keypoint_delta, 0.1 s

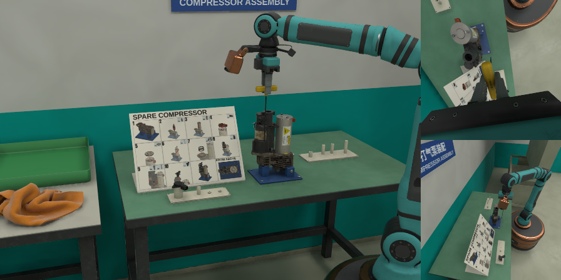R 199 334 1532, 0 100 0, 27 0 -96, 17. Camera 1444, 0 32 95, 100 0 0

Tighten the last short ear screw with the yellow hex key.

R507503502496499479502500521
